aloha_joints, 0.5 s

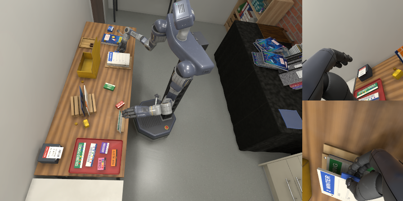R joints 94 39 -41 47 65 -91 65, 335 -548 73, 71 67 -20, -8 -21 -97, 0, tips 18 45 120, 24 58 124, 5 59 124, -10 41 66, -21 39 60. L joints 29 9 17 127 54 -85 -39, 439 298 330, 56 -14 -82, -79 20 -57, 96, tips 15 12 123, 21 -106 124, 4 -106 125, -13 -107 122, -28 -104 102. Torso joints 666. Base. Camera 614 757 1322, -29 -45 -85, -93 33 14
[0.507, 0.151, 0.292, 2.220, 0.943, -1.478, -0.675, 1.00, 0.015, 0.012, 0.123, 0.021, -0.106, 0.124, 0.004, -0.106, 0.125, -0.013, -0.107, 0.122, -0.028, -0.104, 0.102, 1.649, 0.675, -0.713, 0.822, 1.130, -1.587, 1.128, 0.00, 0.018, 0.045, 0.120, 0.024, 0.058, 0.124, 0.005, 0.059, 0.124, -0.010, 0.041, 0.066, -0.021, 0.039, 0.060, 0.666, 0.000, 0.000, 0.000]

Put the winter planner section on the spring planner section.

[0.507, 0.151, 0.292, 2.220, 0.944, -1.478, -0.675, 1.00, 0.015, 0.012, 0.123, 0.021, -0.106, 0.124, 0.004, -0.106, 0.125, -0.013, -0.107, 0.122, -0.028, -0.104, 0.102, 1.641, 0.675, -0.710, 0.797, 1.129, -1.575, 1.112, 0.00, 0.021, 0.068, 0.107, 0.022, 0.046, 0.119, 0.005, 0.047, 0.118, -0.010, 0.041, 0.066, -0.021, 0.039, 0.059, 0.666, 0.000, 0.000, 0.000]
